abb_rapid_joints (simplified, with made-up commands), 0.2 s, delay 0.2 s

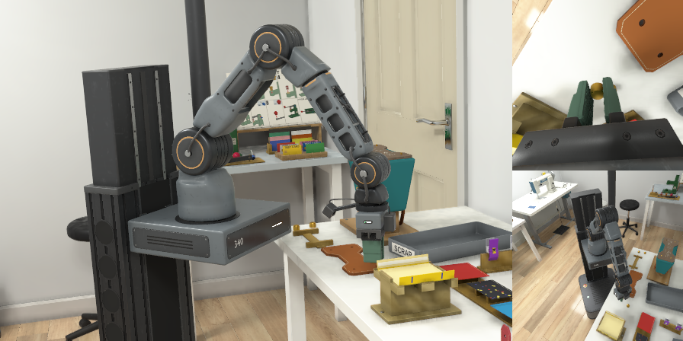R joints -5 36 113 0 31 -9, 478 34 62, 1 0 -100, -23 97 0, 17. Torso joints 502. Base. Camera 1114 -1376 543, -54 82 -18, 84 54 -6
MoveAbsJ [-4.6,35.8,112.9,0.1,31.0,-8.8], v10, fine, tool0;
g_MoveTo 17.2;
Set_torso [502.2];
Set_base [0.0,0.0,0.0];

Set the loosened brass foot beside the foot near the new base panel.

MoveAbsJ [-3.8,42.9,110.9,-0.8,25.5,0.4], v150, fine, tool0;
g_MoveTo 0.0;
Set_base [0.1,0.0,0.0];
